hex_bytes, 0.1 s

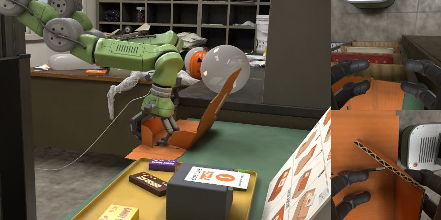R -33 363 1196, -16 98 7, -92 -18 34, 46, tips 18 -31 130, 18 31 130, -18 31 130, -18 -32 130. L 12 337 1477, -4 100 -9, 34 10 94, 47, tips 19 32 131, 18 -31 131, -18 -31 131, -18 31 131. Base. Camera 369, 1 22 98, 100 -3 0

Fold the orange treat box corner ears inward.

80080080080080080093E8008008008008008008008008008008008007497D980E8008008009F1800800800800800800800800800800800800800800800
